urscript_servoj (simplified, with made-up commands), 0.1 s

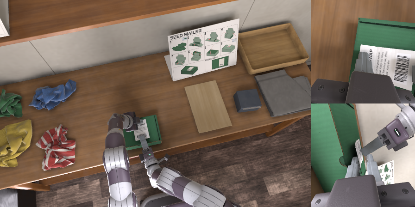R joints -47 44 59 73 41 -79 -92, 494 63 100, 98 11 -13, 13 0 99, 20. L joints -3 56 12 70 -132 -40 50, 594 56 93, 16 -48 -86, -98 4 -21, 0. Torso joints 710. Base. Camera 177 67 1390, 36 -9 -93, -24 -97 0
right: servoj([-0.8131, 0.7654, 1.0325, 1.2703, 0.7073, -1.3815, -1.6072])
right: rq_move(200)
left: servoj([-0.0521, 0.9845, 0.2172, 1.2184, -2.3059, -0.6897, 0.8779])
left: rq_move(255)
set_torso([0.710])
set_base([0.000, 0.000, 0.0000])

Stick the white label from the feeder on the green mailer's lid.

right: servoj([-0.8397, 0.7508, 1.0464, 1.2907, 0.7327, -1.3976, -1.5968])
left: servoj([-0.0527, 0.9954, 0.2182, 1.2120, -2.3073, -0.6841, 0.8773])
set_base([0.000, 0.000, 0.0002])
